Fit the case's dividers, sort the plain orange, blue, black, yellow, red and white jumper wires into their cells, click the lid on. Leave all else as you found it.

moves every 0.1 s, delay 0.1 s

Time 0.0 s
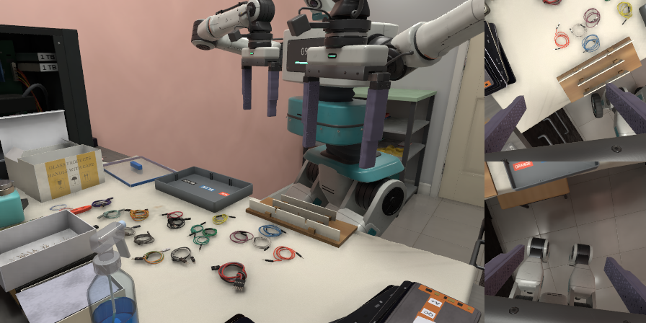C518 R512540484500600500454500589128e469483544 L540542383500600500454500589128e615473389

hold
L500500506
L501500515
L501500527
L501500538
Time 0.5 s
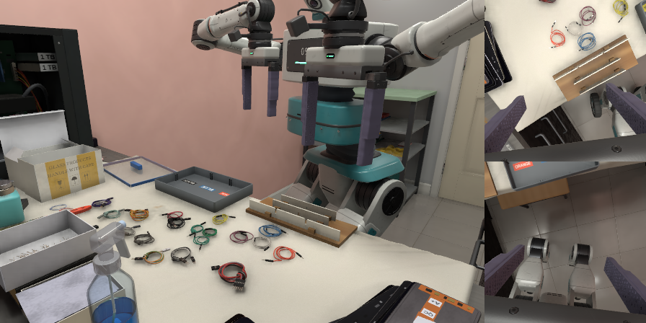C518 R512540483500600500454500589128e469483544 L540542390500600500454500589128e615472389

L501500545
L502500547
L502499546
L502500545
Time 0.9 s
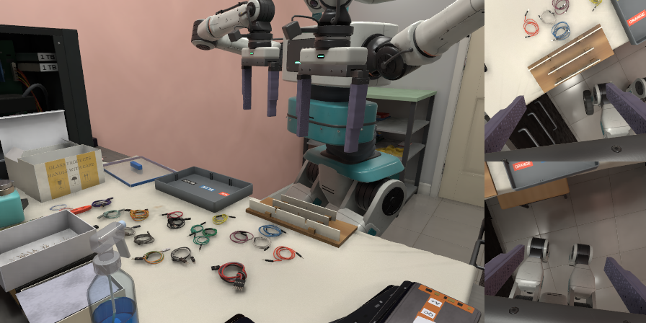C518 R512540484500600500454500589128e469483544 L541542410500600499453501588128e613466391

L501500538
L500500528
L500500516
L500500506
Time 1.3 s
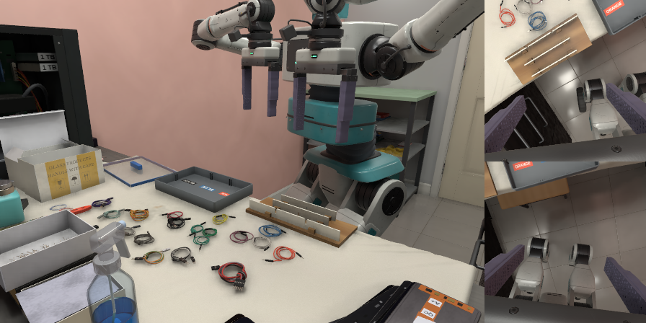C518 R512540484500600500454500589128e469483544 L542542422500600499453501588128e609461394

hold
hold
L500500500
B500500503
B500500511
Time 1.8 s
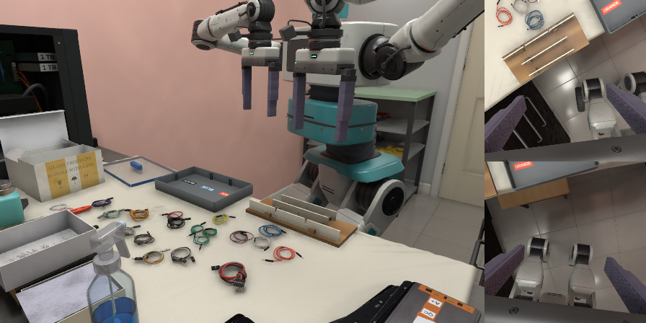C518 R513540483500600500454500589128e469483544 L542542423500600500453500588128e610461394

B501500522
B502500533
B502500543
L501500500 B502500552
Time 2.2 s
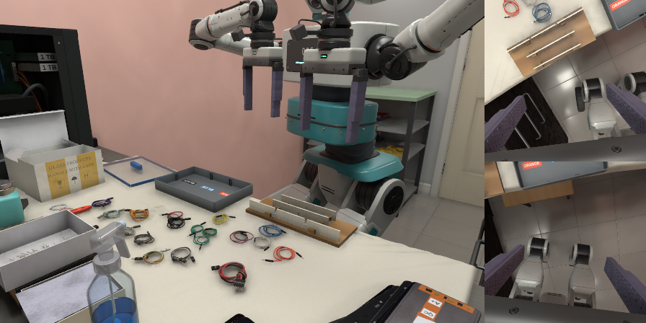C518 R515540477500600500445500584128e467483533 L550542419500600500445500584128e621461397

R501500499 B502500559
B503500566
B503500571
B503500575
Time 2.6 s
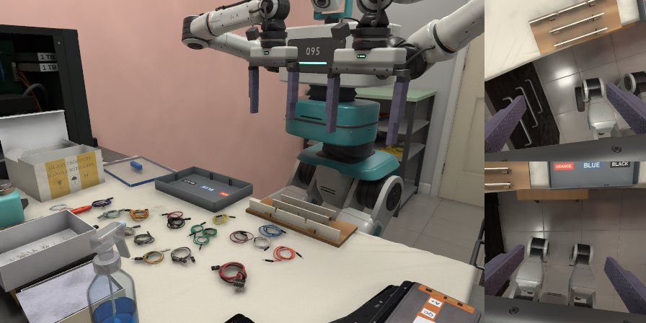C518 R523540466500600500432500573128e465483509 L567542415500600500432500573128e643461407

L501500500 B503501578
B503501578
B503500577
B503500574
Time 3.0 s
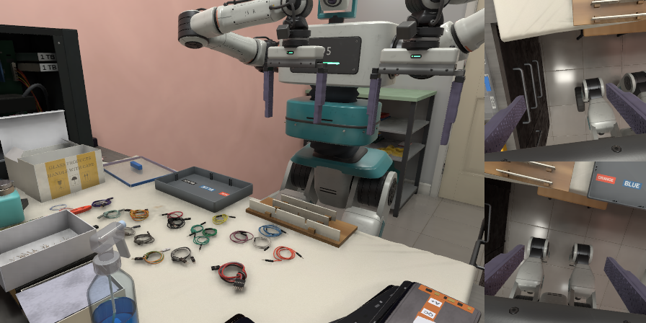C518 R536540452500600500417500555128e469483481 L591542414500600500416500555128e667461424

B503500570
B503500565
B503500558
B502500549
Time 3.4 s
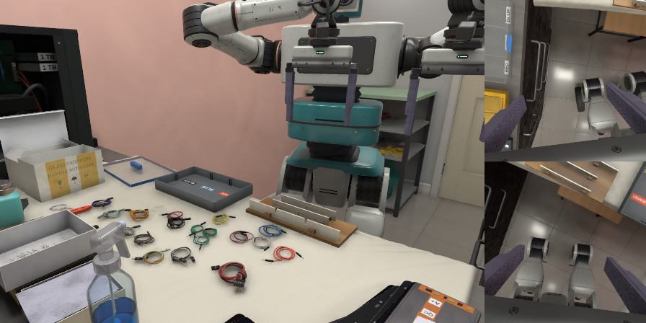C518 R549540444500600500407500536128e478483459 L612542418500600500407500536128e683461443

B501500540
L499500500 B501500530
B501500520
R499500500 L499500499 B501500509
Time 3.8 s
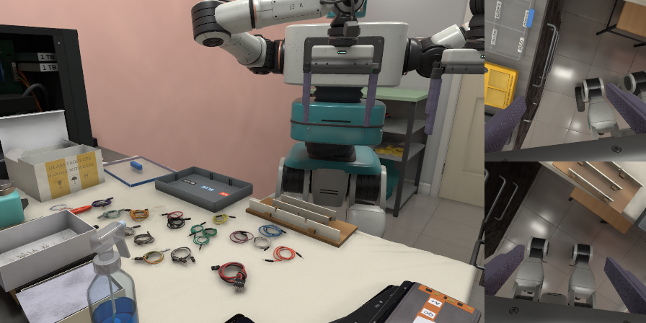C518 R557540441500600500403500526128e484483449 L622542421500600500403500525128e690461453

hold
hold
hold
R500500500
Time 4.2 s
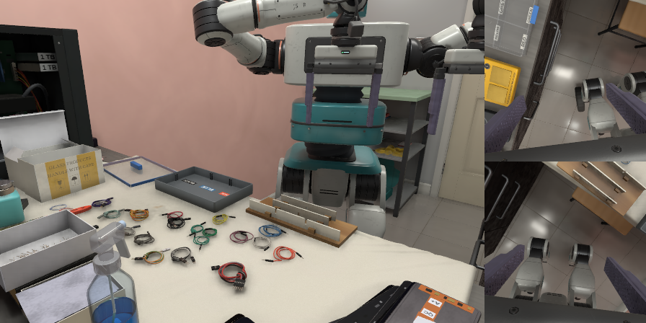C518 R558540440500600500403500525128e484483448 L622542421500600500403500525128e689461453

hold
hold
R496503494500496500460
R491506488500491500460
R485509482500487500460
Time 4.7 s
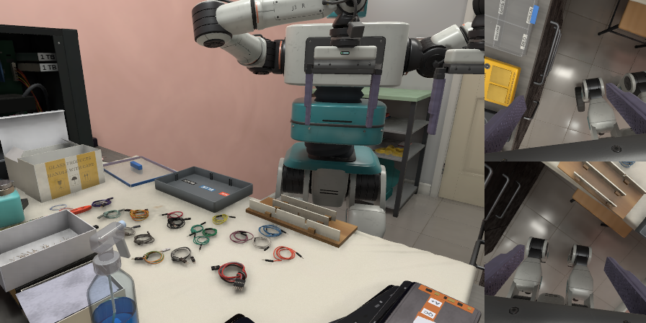C518 R556541438500600500402500518122e482485449 L623542421500600500403500524128e689461453

R481511477500484500460
R480513475500482500460
R480513474500482500460
R480513474499482501460
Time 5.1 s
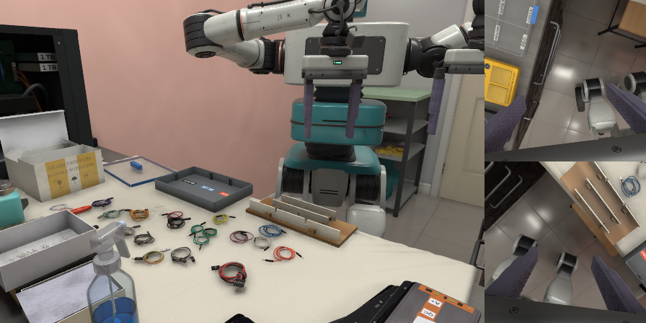C518 R547546427501600501400501492062e477491450 L622542421500600500403500524128e689461453

R481513474499482501460
R481512475500482500477
R480513475500481500500
R480514475499481500500
